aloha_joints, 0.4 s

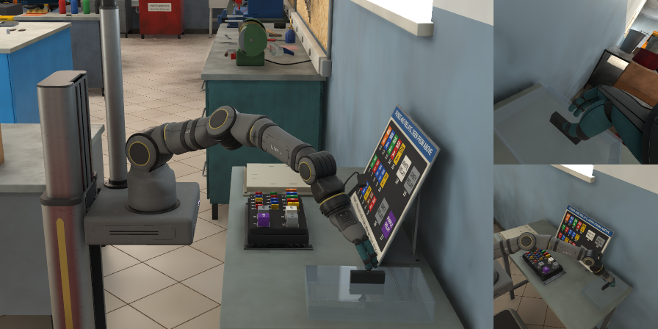R joints 25 65 -47 46 44 39 33, 563 -464 74, 40 6 -92, 13 -99 0, 20, tips 12 23 104, 20 56 105, 5 56 105. Torso joints 522. Base. Camera 313 -1685 681, 0 95 -31, 100 0 1
[0.431, 1.126, -0.812, 0.796, 0.760, 0.683, 0.576, 0.25, 0.012, 0.023, 0.104, 0.020, 0.056, 0.105, 0.005, 0.056, 0.105, 0.522, 0.000, 0.000, 0.000]

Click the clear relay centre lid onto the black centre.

[0.361, 1.191, -0.931, 0.789, 0.713, 0.685, 0.858, 0.26, 0.012, 0.023, 0.104, 0.020, 0.055, 0.105, 0.005, 0.056, 0.105, 0.523, 0.000, 0.000, 0.000]
